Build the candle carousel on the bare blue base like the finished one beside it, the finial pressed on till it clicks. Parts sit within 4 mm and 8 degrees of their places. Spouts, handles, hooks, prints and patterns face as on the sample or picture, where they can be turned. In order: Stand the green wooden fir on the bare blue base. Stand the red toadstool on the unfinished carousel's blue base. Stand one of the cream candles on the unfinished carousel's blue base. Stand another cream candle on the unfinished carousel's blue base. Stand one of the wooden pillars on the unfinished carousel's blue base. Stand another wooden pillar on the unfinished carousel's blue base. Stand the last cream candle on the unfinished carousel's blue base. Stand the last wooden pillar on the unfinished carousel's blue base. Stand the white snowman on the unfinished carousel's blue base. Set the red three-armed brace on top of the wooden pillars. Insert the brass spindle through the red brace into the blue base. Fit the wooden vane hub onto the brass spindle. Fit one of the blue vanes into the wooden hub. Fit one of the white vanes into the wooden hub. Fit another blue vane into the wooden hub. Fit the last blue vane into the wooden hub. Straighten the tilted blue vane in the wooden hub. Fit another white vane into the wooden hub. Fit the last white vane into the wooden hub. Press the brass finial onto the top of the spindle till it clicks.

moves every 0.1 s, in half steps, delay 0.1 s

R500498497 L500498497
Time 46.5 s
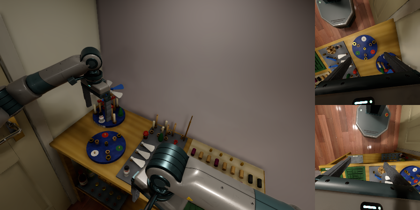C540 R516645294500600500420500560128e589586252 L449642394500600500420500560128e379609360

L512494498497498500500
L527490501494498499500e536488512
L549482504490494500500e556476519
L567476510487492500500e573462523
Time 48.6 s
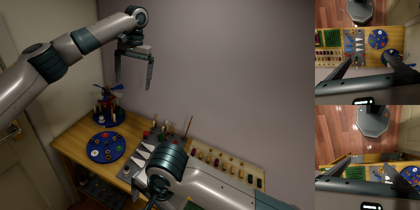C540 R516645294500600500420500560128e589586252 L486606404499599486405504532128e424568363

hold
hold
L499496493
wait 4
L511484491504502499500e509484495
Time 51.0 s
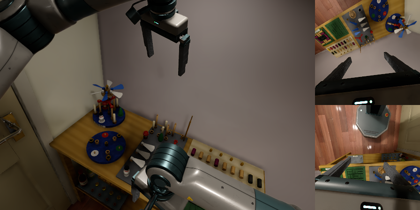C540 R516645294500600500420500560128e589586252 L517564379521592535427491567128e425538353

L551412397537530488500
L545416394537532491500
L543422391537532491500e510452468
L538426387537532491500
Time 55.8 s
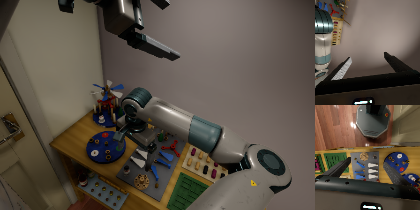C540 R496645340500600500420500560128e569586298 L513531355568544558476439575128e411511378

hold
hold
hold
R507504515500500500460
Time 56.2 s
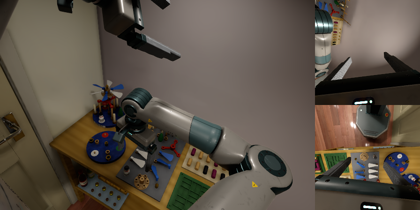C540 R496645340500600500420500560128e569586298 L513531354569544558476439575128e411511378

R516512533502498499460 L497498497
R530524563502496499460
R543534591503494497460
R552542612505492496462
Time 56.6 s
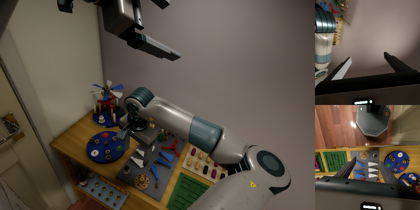C540 R499646344500600500419500559081e569587298 L513531354569544558476439575128e411511378

R559546624506490495500
R563548629506490495500
R566548632509490495500
R564548633509488495500
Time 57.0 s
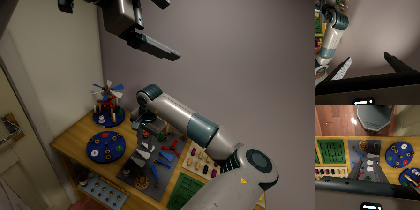C540 R507654362502600501417500555043e566591302 L513531354568544558476439575128e411511378

R567550634509488495500
R565550635509488495500
R565550635509490495500
R563554632509490495500
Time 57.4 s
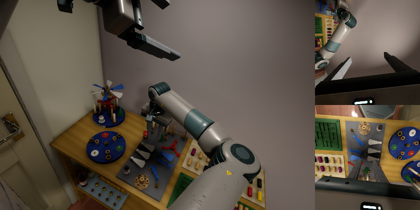C540 R517662384503600505414500550043e560595308 L513531354568544558476439575128e411511378

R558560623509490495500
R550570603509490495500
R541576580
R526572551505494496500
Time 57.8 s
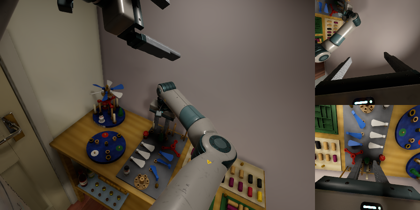C540 R527671403504600508411500546043e550599317 L513531354568544558476439575128e411510377

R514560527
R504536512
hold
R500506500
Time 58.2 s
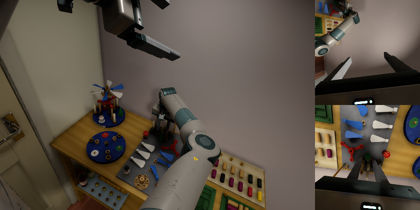C540 R530681410505599510410500543043e544604320 L513531354569544558476439575128e411510377

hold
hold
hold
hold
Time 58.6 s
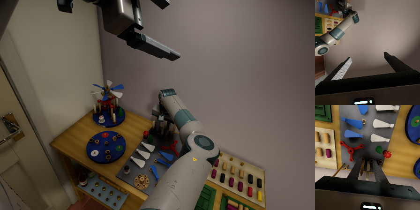C540 R530682410505599510410500543043e544605320 L513531354569544558476439575128e411510377

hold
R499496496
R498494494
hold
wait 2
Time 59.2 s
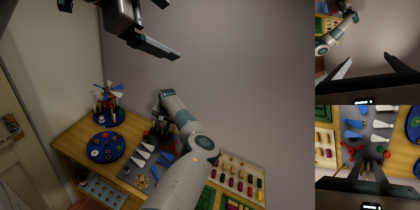C540 R530682410505599510410500543043e544604320 L513531354569544558476439575128e411511378

hold
R487494493506490498500
R473490489510480497500
R462488485516468495500
R456486484519458495500
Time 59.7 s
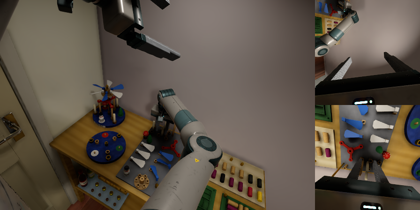C540 R529682409506599513408500540043e546604319 L513531354569544558476439575128e411511378

R451486483522454495500
R449484485523452497500
R448486483522452498500
R448492483520454499500
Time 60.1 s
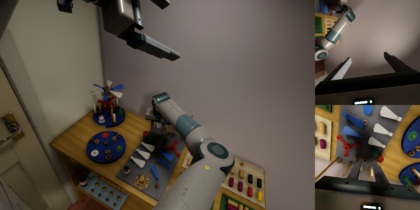C540 R522680407504597525402500517043e553604313 L513531354569544558476439575128e411511378

R456504484516462500500
R467516488511474501500
R481516492
hold
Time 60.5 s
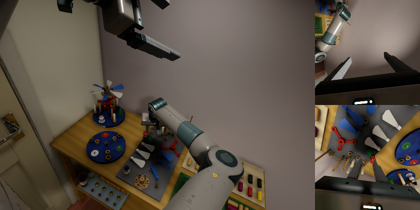C540 R515680405498594534400500496043e557606309 L513531354569544558476439575128e411511378

R495502497
hold
hold
hold
R500506500
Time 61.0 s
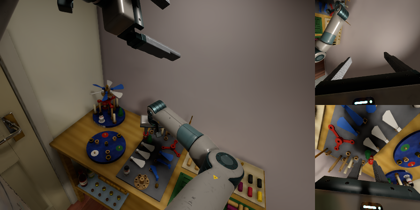C540 R513681405497594535400499493043e558607308 L513531354569544558476439575128e411511378

R501514502502498499500
R501528502
R500540500
R499548498
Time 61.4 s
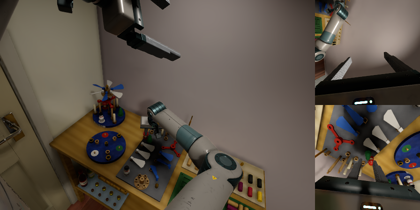C540 R514684405497593535400500492043e557608308 L513531354569544558476439575128e411511378

R499554498
R499552498
R499544498
R499534498
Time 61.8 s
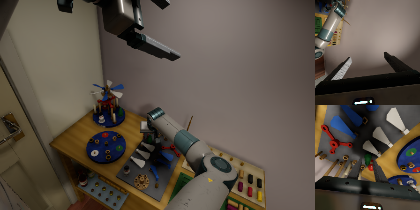C540 R514692405497593535400500492043e556613308 L513531354569544558476439575128e411511378

R497524497
R499514498
hold
hold
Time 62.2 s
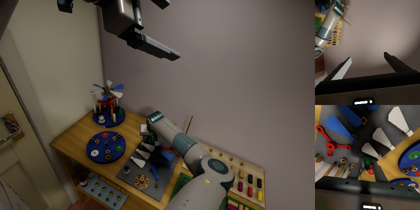C540 R514696405497593536400500492043e555616308 L513531354569544558476439575128e411511378

hold
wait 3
R499498498500500500460
R499498498500500500460
R499498498500500500460
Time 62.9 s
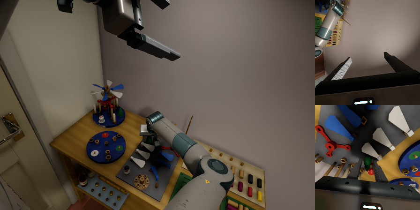C540 R514697405497593536400500492029e555616308 L513531354569544558476439575128e411511378

R499496498500500500490
R499496498500500500490
R499496498500500500490
R499488498
R497474497
R489454493500502500500
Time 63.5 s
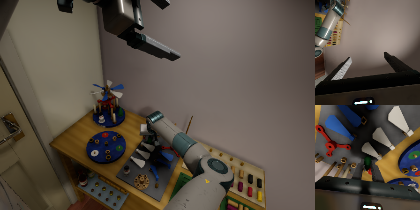C540 R513696406497593535400500492027e555616308 L513531354569544558476439575128e411511378

R473438486500506500500
R448436477500512500500
R420444464500516500500
R395460456500520500500
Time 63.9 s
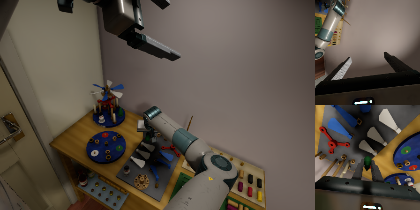C540 R509688403498593536400500496027e556611309 L513531354569544558476439575128e411511378

R379472449500522500500
R371484445500522500500e449516539
R368490445500522500500
R378500447500522500500
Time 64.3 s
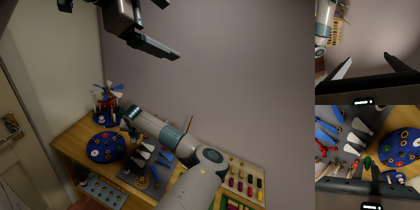C540 R490683396503593536400500508027e551610313 L513531354569544558476439575128e411511378

R395512456500520500500
R424526466500514500500
R452536479
R476534486
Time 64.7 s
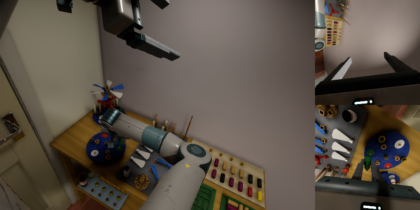C540 R475686390506593535402500518027e541615319 L513531354569544558476439575128e411511378

hold
R496510495
hold
hold
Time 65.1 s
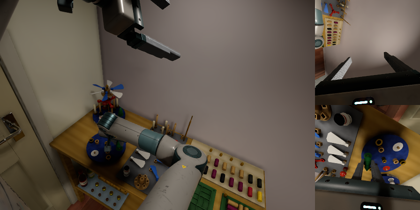C540 R473690389507593535402500518027e539618320 L513531354569544558476439575128e411511378

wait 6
R502498499
hold
hold
R500500497
R500504497
R500508497
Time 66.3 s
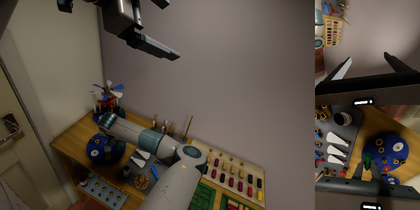C540 R473690389507593535402500518027e539618320 L513531354569544558476439575128e411511378

R500512497
R500512497
R500512497
R499512498
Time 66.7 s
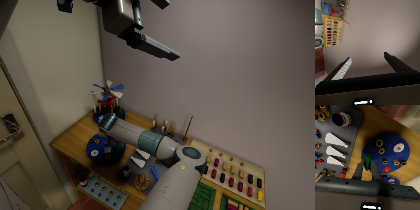C540 R473692389507593535402500518027e539619319 L513531354569544558476439575128e411511378

R500514497
R499514498
R500512497
R499510498
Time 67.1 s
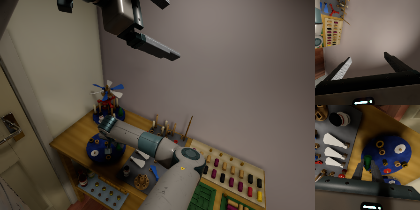C540 R473694389507593535402500518027e539620319 L513531354569544558476439575128e411511378

hold
R500498497
hold
hold
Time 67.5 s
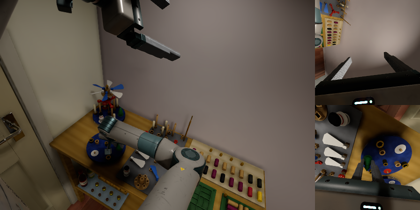C540 R473694389507593536402500518027e539620319 L513531354569544558476439575128e411511378

hold
hold
hold
R500498497500500500520
hold
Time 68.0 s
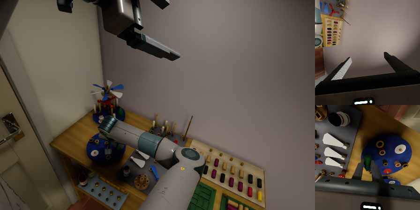C540 R473694389507593535402500518027e539620319 L513531354569544558476439575128e411511378

hold
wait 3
R500494500
R499480498
R499458498
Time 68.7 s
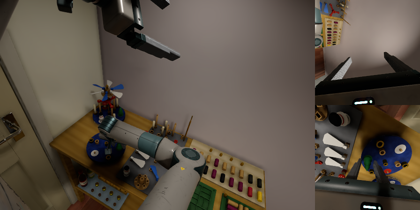C540 R473694389507593535402500518047e539620319 L513531354569544558476439575128e411511378

R499426498
R503404500500502500500
R515402509498504501500
R532418520494508502500
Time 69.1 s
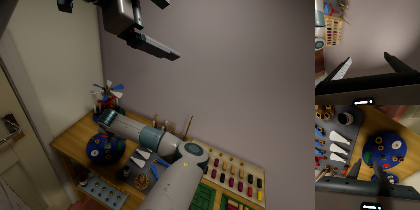C540 R473683389507593535402500519047e540615320 L513531354569544558476439575128e411511378

R560450539487512503500
R584476556483518504500
R601496568481522505500e498490504
R610506573479524506500
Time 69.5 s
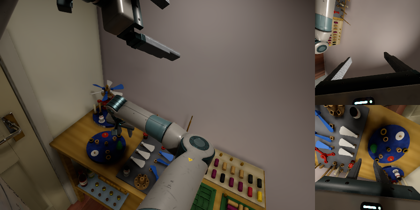C540 R482676396507596528403500525047e542607321 L513531354569544558476439575128e411511378

R613514573479524506500
R609518571481524508500
R591526562483522508500
R573536549487518506500
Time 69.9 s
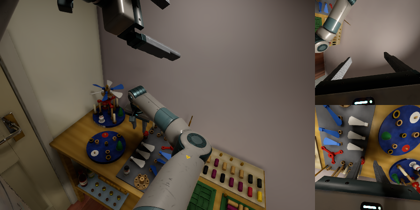C540 R500678408506599516407500538047e539606323 L513531354568544558476439575128e411511377

R548542531
R525540516
R511528504
hold
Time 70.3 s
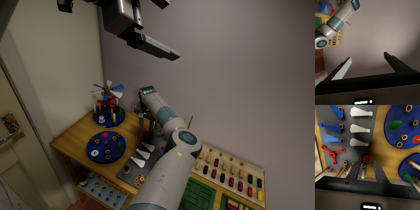C540 R507684413505599510410500543047e533608326 L513531355569544558476439575128e411511377

R502504499
hold
hold
hold
R500506497
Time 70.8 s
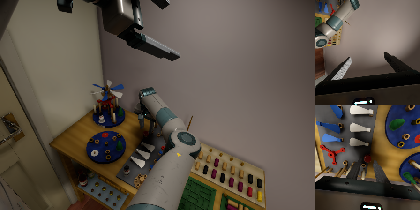C540 R508686413505599511410500544047e533609326 L513531354569544558476439575128e411511377

R500514497
R500526497
R499534498
R499538498
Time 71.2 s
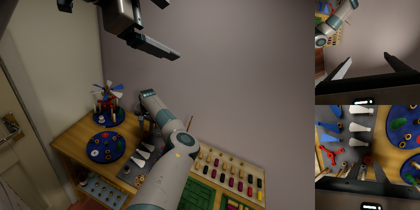C540 R508688413505599511410500543047e532610326 L513531354569544558476439575128e411511377

R499536498
R500530497
R500522497
R500514497
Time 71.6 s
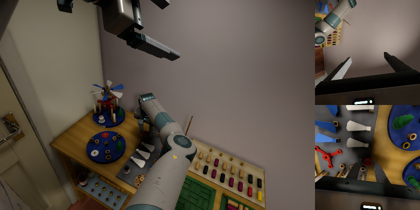C540 R508694413505599511410500544047e530613326 L513531354569544558476439575128e411511377

hold
hold
hold
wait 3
R500496497500500500460
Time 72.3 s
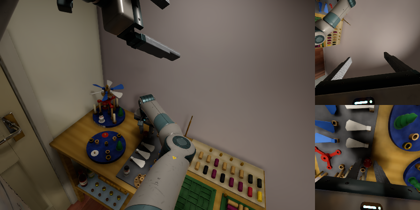C540 R508696413505599511410500544047e530614326 L513531354569544558476439575128e411511377

R500496497500500500460
R500496497500500500460
R499498498500500500490
R499498498500500500490
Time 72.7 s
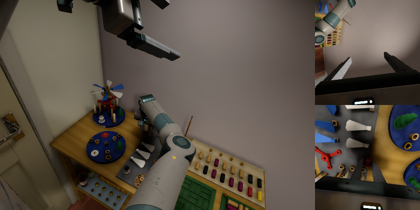C540 R508696413505599511410500544032e530614326 L513531354569544558476439575128e411511377

R500498497500500500490
R500488497
R497472497
R483456495500496500500
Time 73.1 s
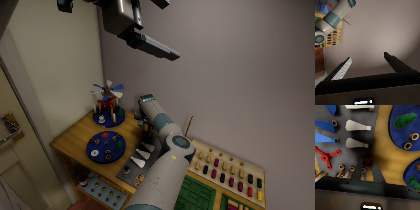C540 R508695414505599511410500544032e530614326 L513531354569544558476439575128e411511377

R459446494500490500500
R427450492500482500500
R396460492500474500500
R372470491500470500500
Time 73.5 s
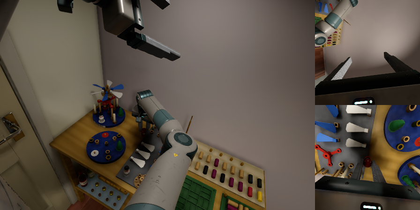C540 R503689413505599511408500540032e530610327 L513531354569544558476439575128e411511377

R360478489500466500500
R353480487500464500500e432502527
R353482487500464500500
R353482487498464501500
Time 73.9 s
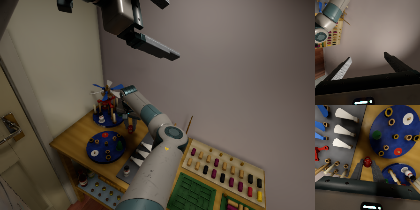C540 R482685412503599512403500523032e522609331 L513531354569544558476439575128e411511377

R355484489501464502500
R368494489501468502500
R386508489501472502500
R416522491500480500500
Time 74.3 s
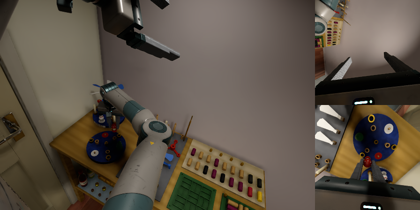C540 R459683411501599512400500504032e510608335 L512531354569544558476439575128e411511378

R448532493
R476530496
R492520496
hold
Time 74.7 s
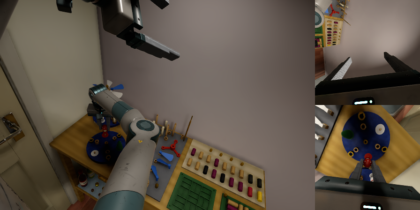C540 R449687410500599512400500495032e502611336 L512531354569544558476439575128e411511377

hold
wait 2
R500498497
hold
hold
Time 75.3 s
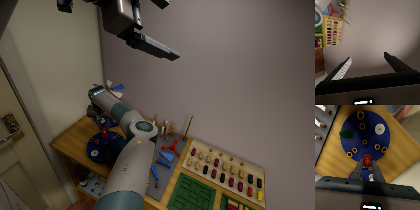C540 R448688410500599512400500495032e501611336 L513531354569544558476439575128e411511377

R500500497501498502500
R500504497501496502500
R500508497
R500512497503496500500
R500512497
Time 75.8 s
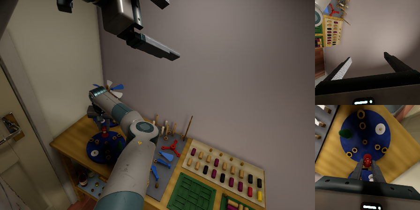C540 R448689410499599512400500494032e502612336 L513531354569544558476439575128e411511377

R500512497
R500512497500498500500
R500514497
R500514497
